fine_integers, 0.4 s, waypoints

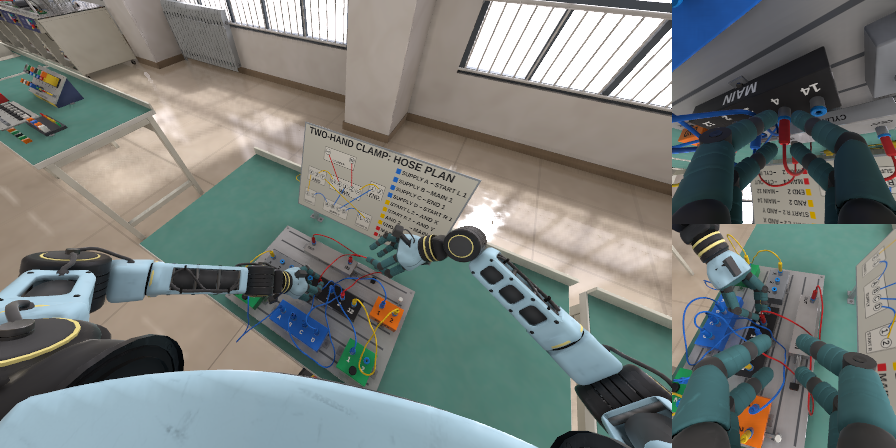R 427 -41 226, 10 72 -69, 99 -13 0, 22, tips 19 -19 131, 19 19 131, -19 19 131, -19 -19 131. L 378 132 76, 38 -45 -81, 77 64 0, 12, tips 18 14 131, 19 -14 131, -19 -14 131, -19 14 131. Base. Camera 125 14 767, 58 11 -81, 18 -98 0
42749,-4069,22649,-18717,-16427,-8048,2228,1852,-1937,13085,1857,1911,13078,-1857,1882,13117,-1857,-1874,13064,37763,13217,7589,10793,23096,-3539,1151,1837,1405,13108,1857,-1365,13089,-1857,-1407,13091,-1857,1412,13104,0,0,0

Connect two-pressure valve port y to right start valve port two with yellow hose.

42794,-4072,22590,-18714,-16421,-8046,2206,1852,-1926,13084,1857,1913,13076,-1857,1872,13122,-1857,-1884,13058,37552,13528,8945,10792,23095,-3543,1574,1835,1767,13127,1857,-1807,13097,-1857,-1831,13084,-1857,1803,13085,2,-3,0
